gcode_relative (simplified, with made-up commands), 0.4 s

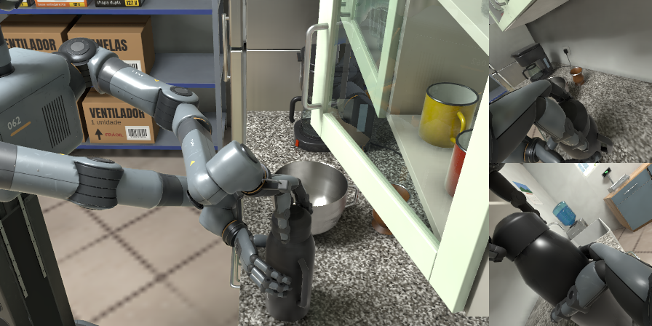R 703 37 139, 98 15 -16, 15 -99 0, 96, tips 17 -11 122, 29 109 121, 6 104 126, -18 106 121. L 708 31 267, 30 -3 -95, -13 -99 -2, 80, tips 18 1 125, 28 -95 127, 6 -95 125, -17 -93 121. Camera 912 -745 963, -31 76 -57, 93 37 -1

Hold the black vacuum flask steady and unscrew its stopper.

T1 G91 G1 X0.0 Y0.1 Z0.0 A0.0 B0.0 C0.0 S85.6
T1 M100 (index) 1.0 -0.2 -0.9
T2 G91 G1 X-1.4 Y0.0 Z-1.8 A-0.5 B0.4 C-34.2 S96.0
T2 M100 (thumb) -0.1 5.0 -1.2
T2 M100 (index) 1.2 -10.7 -2.4
T2 M100 (middle) 0.0 -7.8 -0.8
T2 M100 (ring) -1.2 -8.2 0.1
